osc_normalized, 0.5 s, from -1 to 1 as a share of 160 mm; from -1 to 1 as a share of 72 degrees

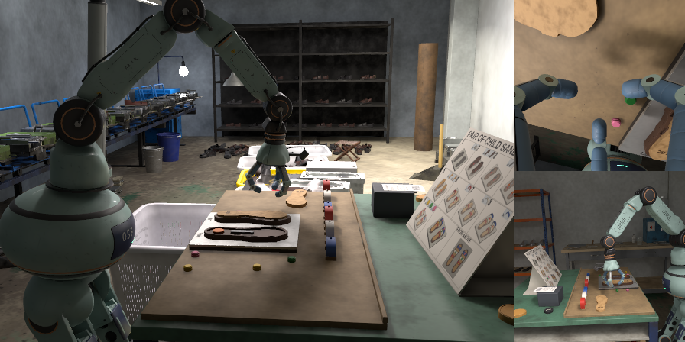R 448 201 926, -9 9 -99, -26 -96 -6, 52, tips 0 -34 135, 30 17 135, -29 16 134. Base. Camera 593 -1249 1299, -12 97 -21, 99 12 -1

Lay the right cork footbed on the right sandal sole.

[0.341, 0.733, 0.002, 0.078, -0.081, 0.122, 0.28, 0.000, 0.000, 0.000, 0.000, 0.000, 0.000, 0.000, 0.000, 0.000, 0.000, 0.000, 0.000]
